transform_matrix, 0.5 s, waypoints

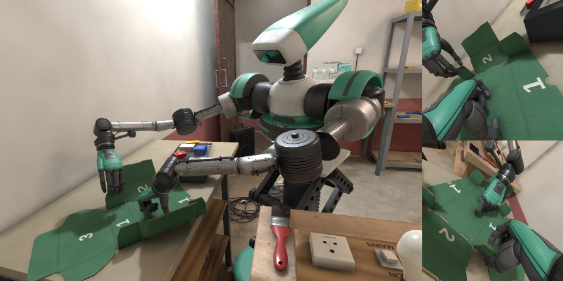R 637 -299 73, 14 -2 -99, 1 100 -2, 29, tips 15 25 124, 21 69 125, 4 69 126, -12 70 121, -27 72 109. L 552 -153 -1, 0 0 -100, -23 97 0, 29, tips 15 -16 107, 16 -77 107, 6 -44 74, -10 -40 66, -21 -39 60. Base. Camera 781 479 456, -56 -77 -31, -80 60 -6
right matrix: -0.990 0.013 0.138 0.637 0.010 1.000 -0.019 -0.299 -0.138 -0.017 -0.990 0.073; gripper: 0.029; thumb: 0.015 0.025 0.124; index: 0.021 0.069 0.125; middle: 0.004 0.069 0.126; ring: -0.012 0.070 0.121; little: -0.027 0.072 0.109
left matrix: -0.974 -0.227 0.001 0.552 -0.227 0.974 -0.001 -0.153 -0.001 -0.002 -1.000 -0.001; gripper: 0.029; thumb: 0.015 -0.016 0.107; index: 0.016 -0.077 0.107; middle: 0.006 -0.044 0.074; ring: -0.010 -0.040 0.066; little: -0.021 -0.039 0.060
base: 0.000 0.000 0.000

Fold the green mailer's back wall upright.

right matrix: -0.991 0.013 0.136 0.641 0.010 1.000 -0.019 -0.301 -0.136 -0.017 -0.990 0.049; thumb: 0.015 0.024 0.124; middle: 0.004 0.070 0.125; ring: -0.012 0.070 0.122
left matrix: -0.975 -0.222 -0.004 0.552 -0.222 0.975 -0.006 -0.152 0.005 -0.005 -1.000 -0.012; gripper: 0.031; thumb: 0.014 -0.015 0.108; index: 0.016 -0.078 0.108; middle: 0.006 -0.043 0.074; ring: -0.010 -0.041 0.066
